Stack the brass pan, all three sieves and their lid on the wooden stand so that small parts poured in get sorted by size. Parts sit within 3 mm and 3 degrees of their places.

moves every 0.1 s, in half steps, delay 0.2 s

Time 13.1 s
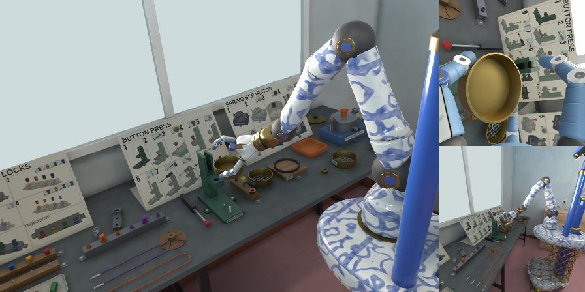C528 R487650512423553536514458590104t500435646i546527647m447533646e570550459

R584528564500512500500
R583532563500512500500
R584536562500512500500
R583536560500512500500e500518545
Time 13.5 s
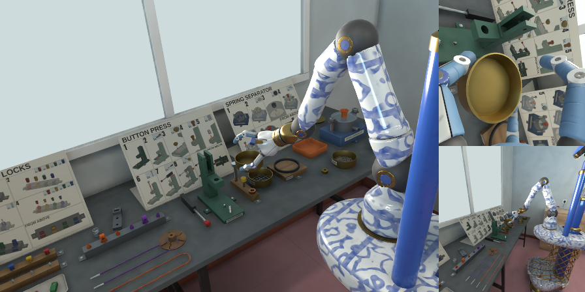C528 R508656528427553544522458588104t500435646i546527647m447533646e574551467

R582534562500512500500e500522545
R582534562501512499500e506524551
R584534562500512497500e512526553
R584534562499512499500e514528553
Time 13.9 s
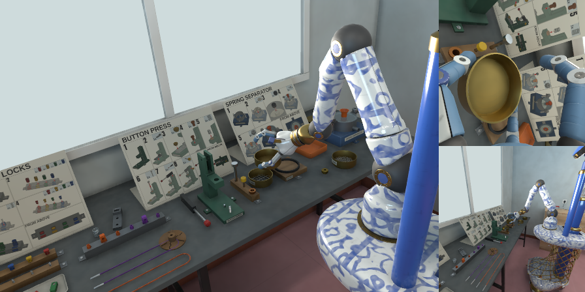C528 R524663540431553549529458586104t500435646i546527647m447533646e574555475

R582534562500512500500
R582534562500512500500
R583534560500512500500
R580532558500512500500
